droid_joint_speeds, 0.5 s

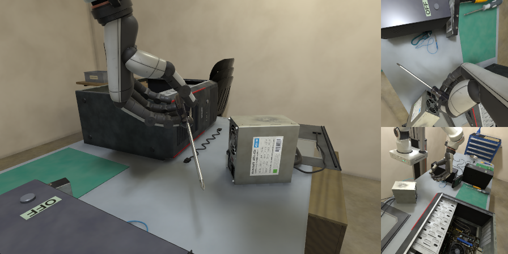R joints -77 39 75 -48 82 -62, 322 548 202, 62 -57 -55, -19 57 -80, 24, tips 22 44 176, 30 89 178, 5 89 178, -17 87 173, -40 88 155. Torso joints 491. Camera -50 318 314, 82 46 -33, 49 -87 -1

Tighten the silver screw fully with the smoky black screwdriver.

[0.00, 0.16, -0.25, 0.21, 0.17, -1.45, 0.93, 0.000, 0.000, 0.000, 0.000, 0.000, 0.000, 0.000, 0.000, 0.000, 0.000, 0.000, 0.000, 0.000, 0.000, 0.000, 0.000]
